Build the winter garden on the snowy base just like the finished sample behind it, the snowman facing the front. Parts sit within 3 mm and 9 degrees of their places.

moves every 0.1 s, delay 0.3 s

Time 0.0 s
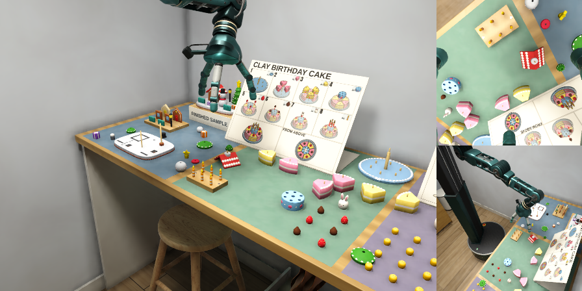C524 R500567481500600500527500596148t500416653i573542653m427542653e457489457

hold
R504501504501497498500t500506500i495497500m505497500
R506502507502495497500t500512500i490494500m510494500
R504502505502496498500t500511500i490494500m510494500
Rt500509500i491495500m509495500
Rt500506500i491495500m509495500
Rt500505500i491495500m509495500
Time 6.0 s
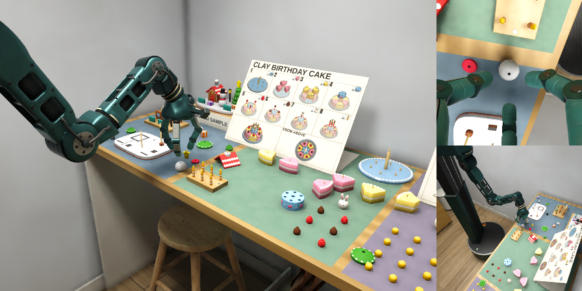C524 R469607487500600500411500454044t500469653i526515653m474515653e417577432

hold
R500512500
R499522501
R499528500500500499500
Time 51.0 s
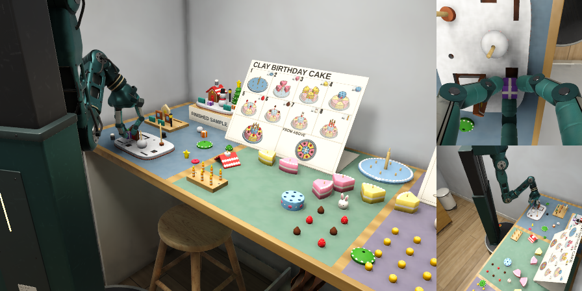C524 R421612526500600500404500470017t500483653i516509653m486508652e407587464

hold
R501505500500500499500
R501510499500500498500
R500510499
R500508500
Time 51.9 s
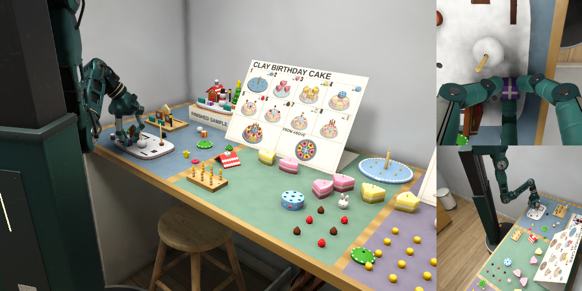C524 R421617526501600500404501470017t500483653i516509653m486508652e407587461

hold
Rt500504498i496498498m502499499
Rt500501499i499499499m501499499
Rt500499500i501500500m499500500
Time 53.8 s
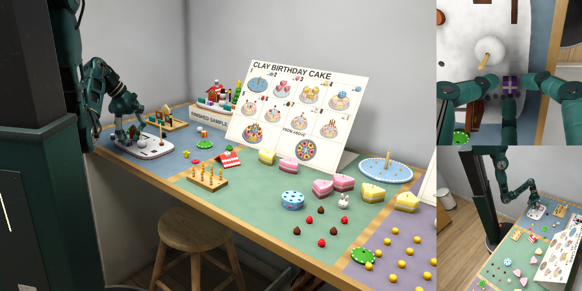C524 R421614526501600501405502470029t500477653i521512652m482511652e407587462

R518480561498488501500
R519490566498486502500
R519496567499485501500
R519499567500484500500
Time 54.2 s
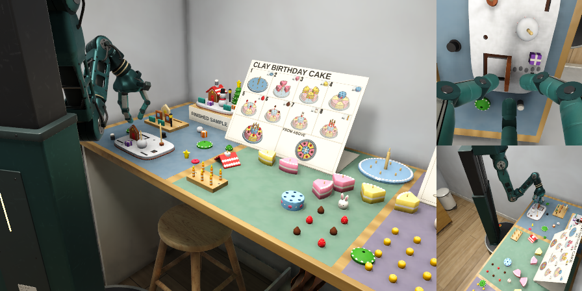C524 R425599540503600502409503460028t500477653i520511652m481511652e407585481

R519500567501485500500
R519501566501486501500
R517501559502489501500
R514502549502493500500
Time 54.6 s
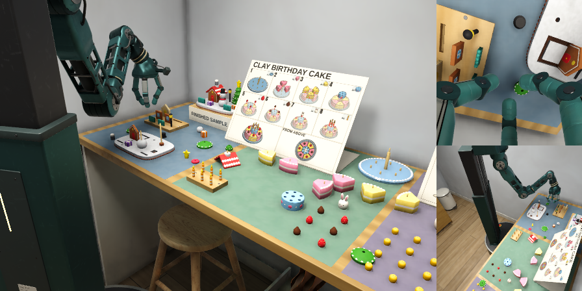C524 R433596568501600499420500440028t500477653i519511652m481511652e412575504

R509505534502496500500
R505507520502498500500
R502506509
hold
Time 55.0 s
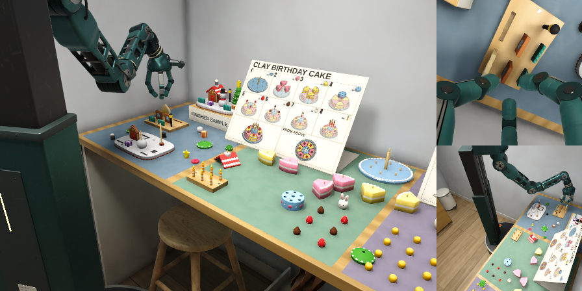C524 R441596596500600499431499428028t500477653i519511652m481511652e418559523

hold
hold
hold
R500510500t500503499i498499500m501499500
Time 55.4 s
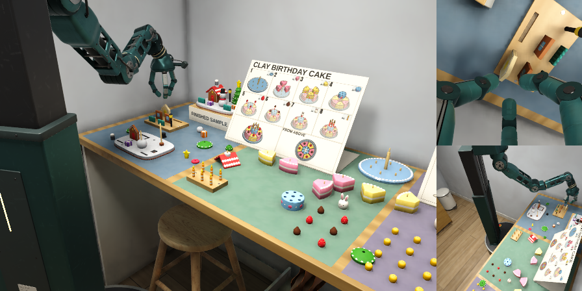C524 R442598599500600500432500427028t500477653i519511652m481511652e418558524

R500521500500499500500t500505498i496498498m504498498
R500527499t500502500i498499500m501500500
R500526500t500502499i497498499m503498499
R500521500t500503499i496498499m504498499
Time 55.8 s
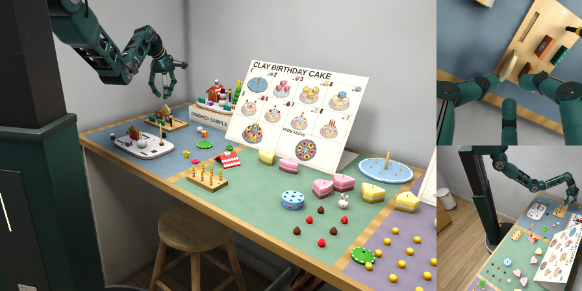C524 R442599599500600500432500427027t500478653i519511652m482511652e418558523

R500514500t500499501i501501501m499501501
R500507500t500498501
hold
hold
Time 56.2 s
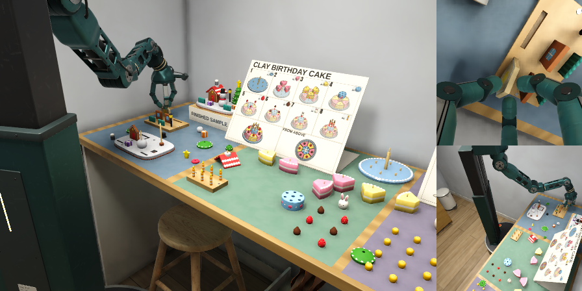C524 R442610599500600500432500426019t500482651i515509651m485509651e418560522

hold
Rt500505500i495497500m504497500
hold
Rt500505500m505497500
Rt500505500i496498500m505497500
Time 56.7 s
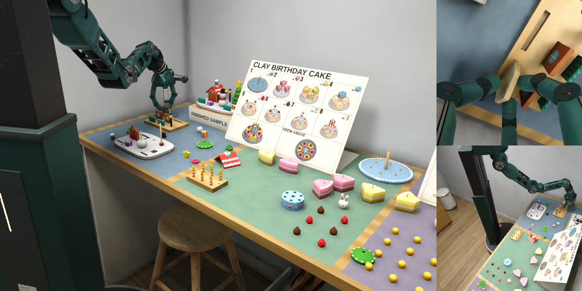C524 R442612599500600500432500426024t500480652i518510653m483510653e418560521

Rt500503499i496497498m504498498
Rt500505497i492496496m507496496
hold
Rt500506497
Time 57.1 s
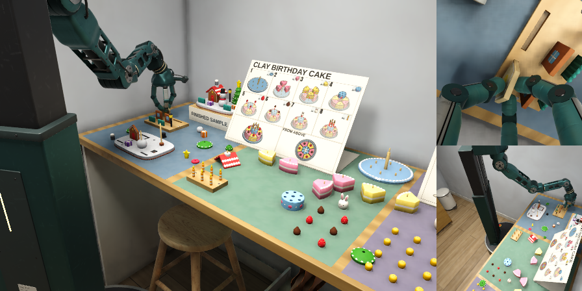C524 R442612599500600500432500426012t500486653i512507653m488507653e418560521

Rt500506498i494497498m505497498
hold
hold
R500491500
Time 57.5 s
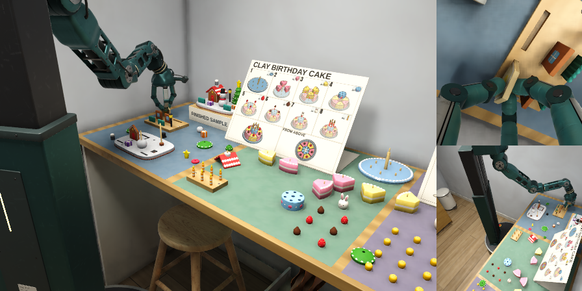C524 R442612599500600500432500426008t500486652i509505651m490506651e418560521

R499481498
R498471491
R496468481
R493473468
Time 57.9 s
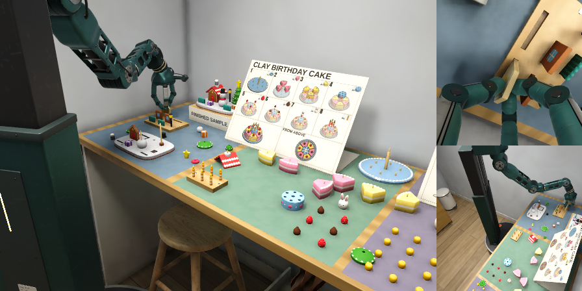C524 R442609599500600500432500426007t500485653i509505652m491505651e418560521

R489481455499500500500
R486489444
R485496436
R485502432
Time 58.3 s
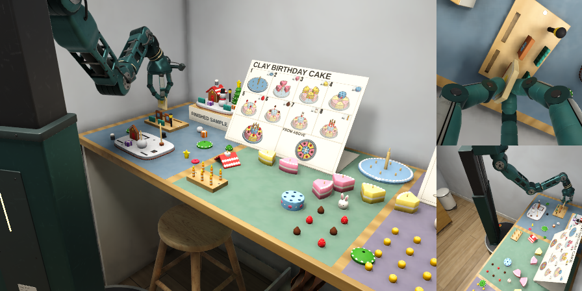C524 R440597589500600501432501426006t500485653i509505652m491505651e417565517

R485507434
R487514444
R490521457498501500500
R494523475
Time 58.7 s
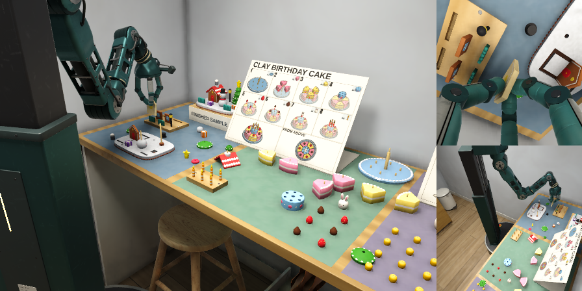C524 R434596562500600502432501426006t500485653i509505652m491505651e413577499

R498520490
R500512498
hold
hold
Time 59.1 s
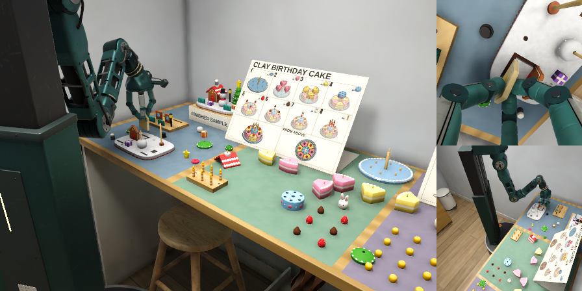C524 R430604546501600500432501427006t500485653i509505652m491505651e410585481

Rt500507497i496496497m503497498
Ri496496497m503497498
R499503499501500498500i496496497m503497498
R499506499503500497500i497496497m503497498
R499507499503500496500i497496497m503497498
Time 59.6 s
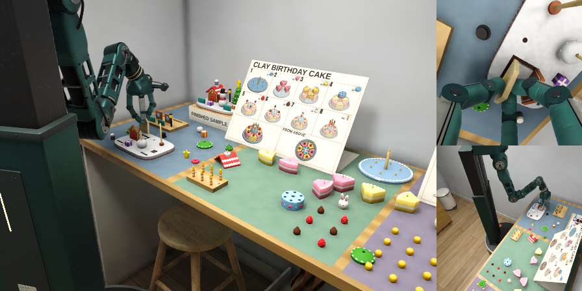C524 R430606546500600500432500427006t500485653i509505652m491505651e410585479

R499506499503500497500i497496498m503496498
R499506500i497496498m503496498
R500506500i497496498m503496498
R500508500i496496498m503496498
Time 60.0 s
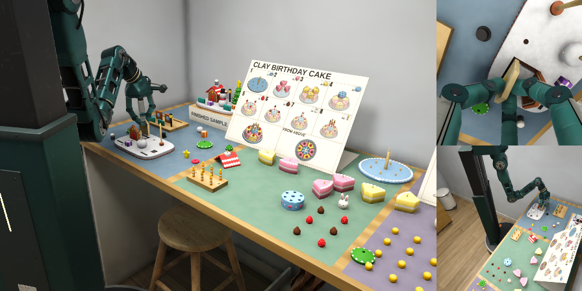C524 R430608546505600503432505427006t500486653i509505651m491505651e408586475

R500507500
R500504500
hold
hold
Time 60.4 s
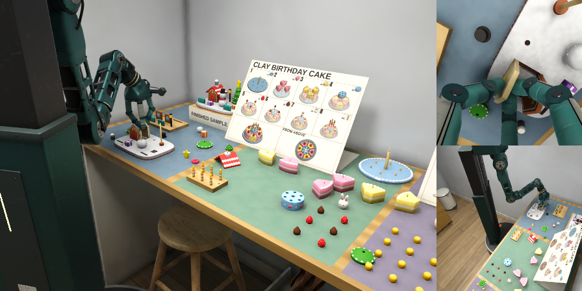C524 R430611546505600504432507427006t500486653i509505651m491505651e408586473

Rt500503499i498499499m502499499
Rt500501500i499500500m501500500
Rt500499500i501501500m499501500
Rt500498500i502501500m498501500
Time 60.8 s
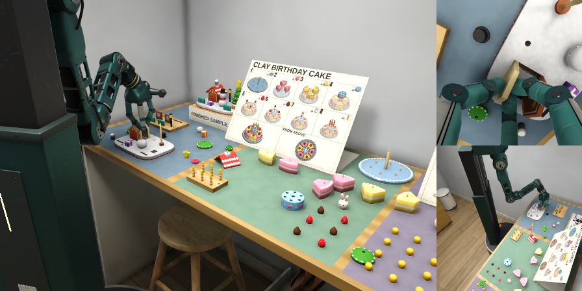C524 R430612546505600504432507427006t500486653i509505652m491505651e408586473

R500501500i502501500m498501500
Rt500498499i503502500m497502500
Rt500496499i506503500m495503500
Rt500497500m495503501
Rt500499500i504502501
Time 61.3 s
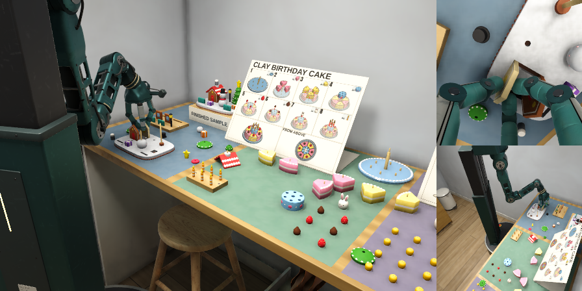C524 R430612546505600504432507427011t500483653i510506652m489506651e408586473

hold
hold
Rm499501500
hold
hold
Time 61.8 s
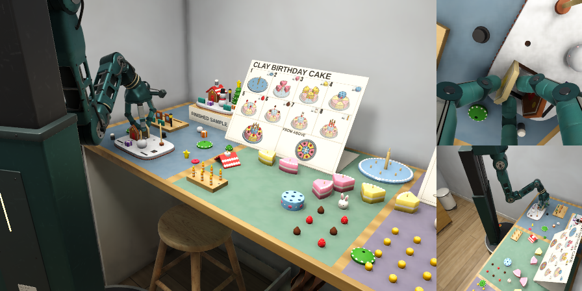C524 R430612546505600504432507427021t500480652i516509652m484509652e408586473

R500491500
R500483501500501500500
R502478504500505500500
R505478510500510501500
R510481522500519502500
R516485533499528502500
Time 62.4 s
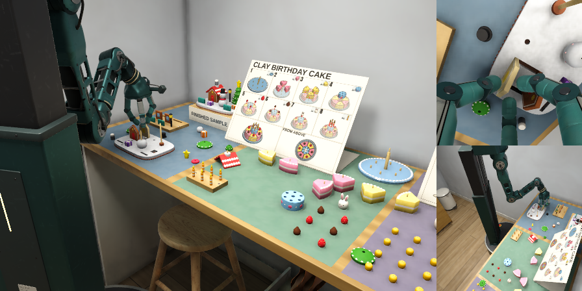C524 R430607546505600504431507428022t500480652i516509652m483510652e408586474

R519491540499534502500
R520495542500536503500
R520498541500536502500
R520499541500535502500
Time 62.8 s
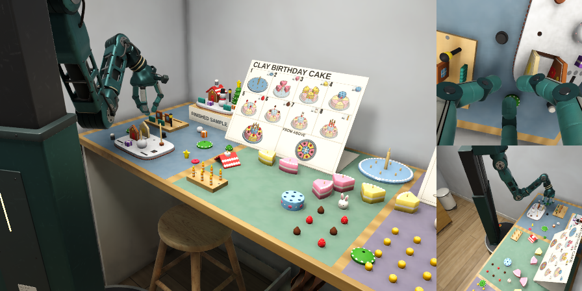C524 R435600557504600503411504454022t500480652i516509652m483510652e410582490

R518500539499529501500
R517501534499522501500
R512504524500513500500
R507506514501506500500
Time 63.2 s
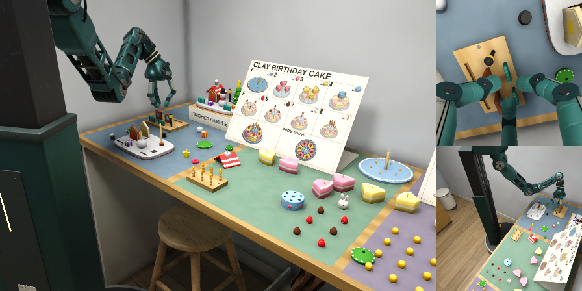C524 R444599575500600501400500505022t500480652i516509652m483510652e415569513

R502505505
hold
hold
hold
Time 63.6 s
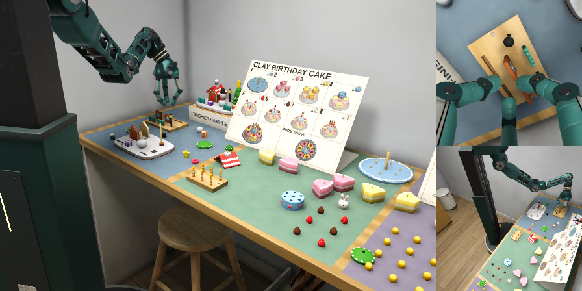C524 R448601584500600500403500522022t500480652i516509652m483510652e419557524

R500510500i501501500
R501520500
R500526500
R500526500
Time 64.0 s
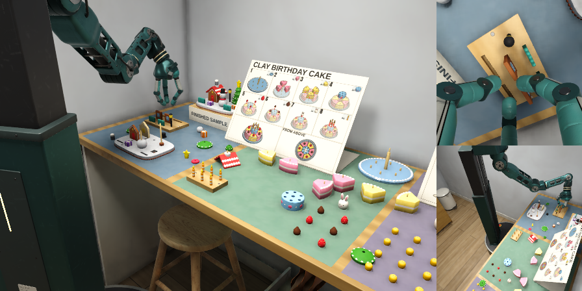C524 R448601584500600500402500522022t500480652i516509652m483510652e419557524

R500522500
R500514500
R500506500
hold
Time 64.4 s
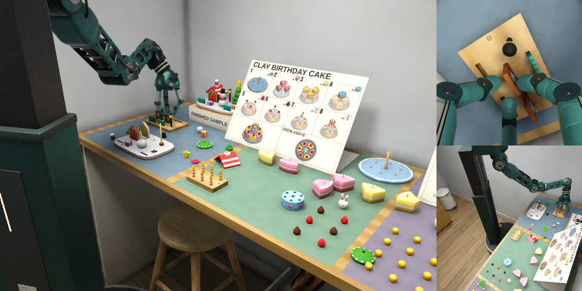C524 R448613584500600500402500522023t500480652i517510653m483510652e419558523

R500500500
hold
Rt500503500i497499500m502499500
Rt500505500i496497500m504498500
hold
Rt500505500i495497500m504498500
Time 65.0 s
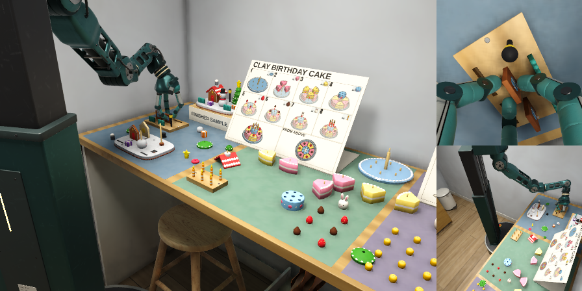C524 R448615584500600500402500522022t500480652i517510653m483510652e418559523

Rt500501500i499499500m501500500
Rt500504498i495497497m505497498
Rt500505497i493496495m507496496
Ri493496496
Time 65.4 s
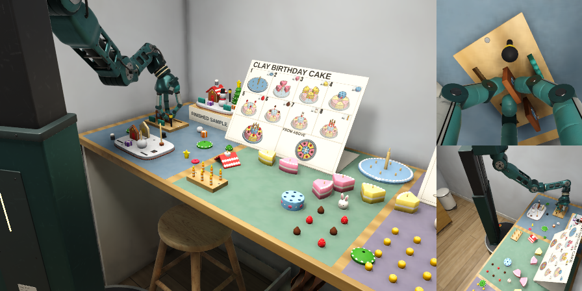C524 R448615584500600500402500522012t500486653i513507653m487507652e418559523

Ri493496497m505497498
hold
Rt500503499
R500498500
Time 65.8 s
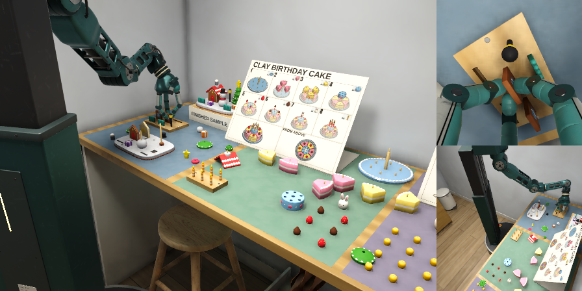C524 R448615584500600500402500522008t500488651i512507652m490506651e418559523

R500491500m504498497
R500481500500498500500
R500468499500489500500
R499459497499478500500
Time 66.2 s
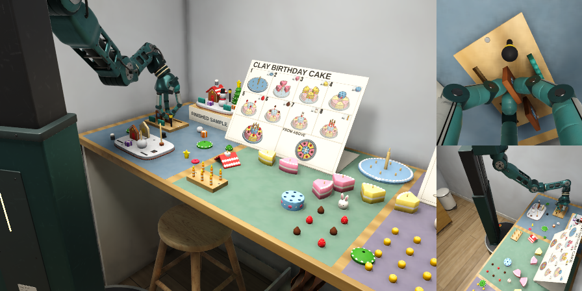C524 R448614584500600500402500522008t500488651i512507652m490506651e418559523

R498456493500468500500
R496458489500463500500
R495464483500465500500
R493473479499471500500
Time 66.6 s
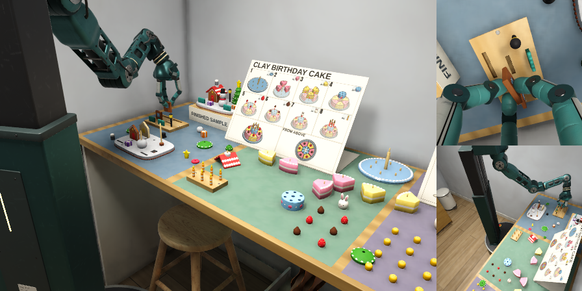C524 R448597583500600500400500493008t500488651i512507652m490506650e418562520

R493484479499480500500
R494493483499488500500
R497498490500494501500
hold
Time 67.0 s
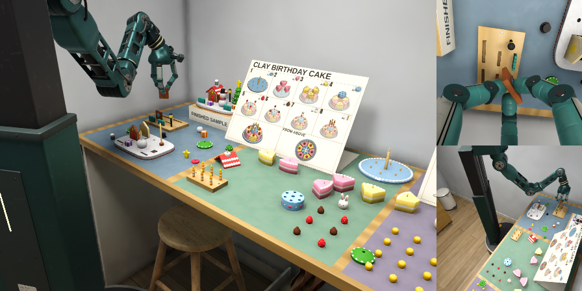C524 R445585576500600500411501454008t500488651i512507652m490506650e418566516

hold
hold
hold
B496500493
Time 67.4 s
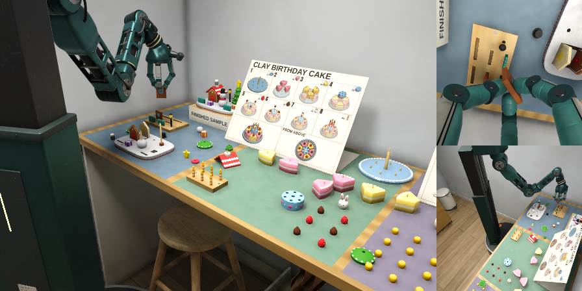C524 R444584572500600500415500447008t500488651i512507652m490506650e418568513

B490500479
B483501463
R501498497 B476501450
B470502440
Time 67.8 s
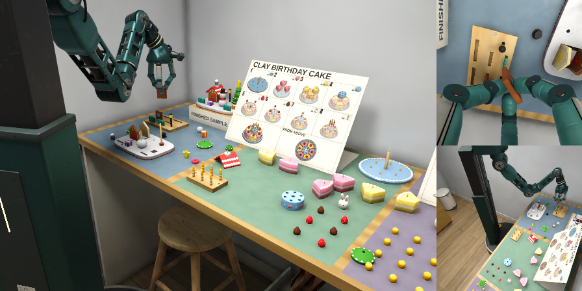C524 R445585571500600500414500449008t500488651i512507652m490506650e418568512

R500499498 B467502432
B465502428
R500500500 B464503427
B464503426
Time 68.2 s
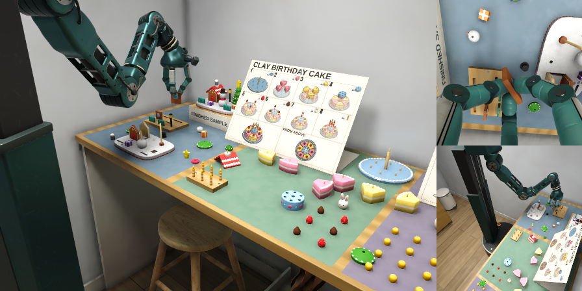C524 R463584552500600500407500463008t500488651i512507652m490506650e425568500

B467502432
B471502442
B476501451
B482501465
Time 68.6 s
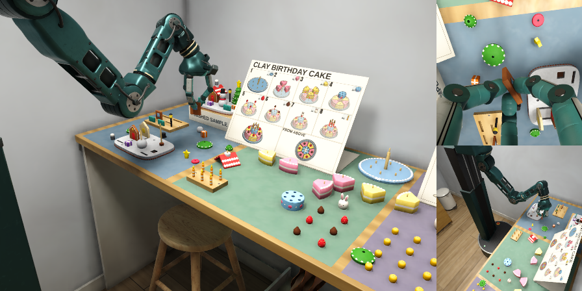C524 R482584518500600501401500486008t500488651i512507652m490506650e434568474

R499501502499500500500 B489501479
B497501490
R500501502 B505501490
B513500478
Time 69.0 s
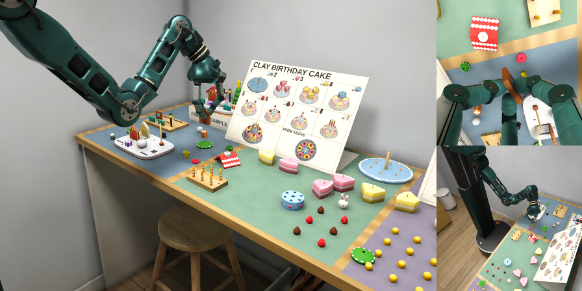C524 R488584501500600501400500497008t500488651i512507652m490506650e435568464

B520500461
R503501500 B526499447
B530499436
B534498429
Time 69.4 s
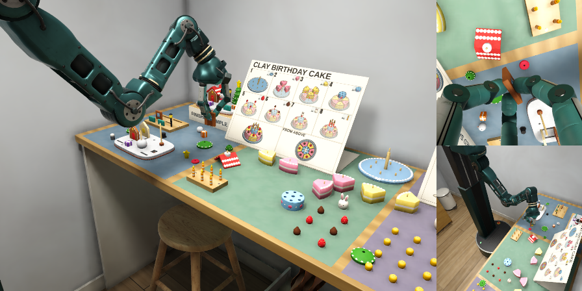C524 R493584499500600500400500502008t500488651i512507652m490506650e438568463

B537498425
R501500499 B537498424
B535498426
B533498431
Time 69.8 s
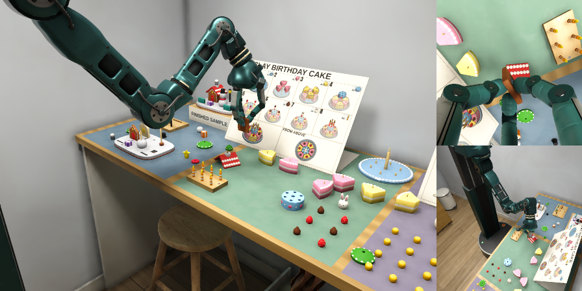C524 R522584484500600500403500523008t500488651i512507652m490506650e462568460

B529498440
R499499500 B523499453
R498499501 B516499467
B509499482
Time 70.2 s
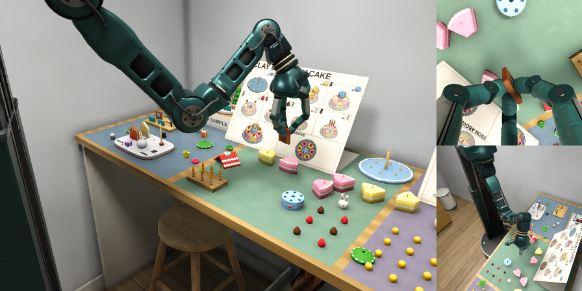C524 R544585466500600500408500540008t500488651i512507652m490506650e478568455

R498499501
R498499501
hold
hold
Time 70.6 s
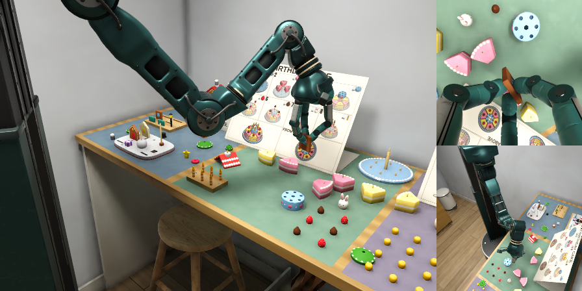C524 R552585457500600500412500548008t500488651i512507652m490506650e487568450

hold
hold
hold
hold
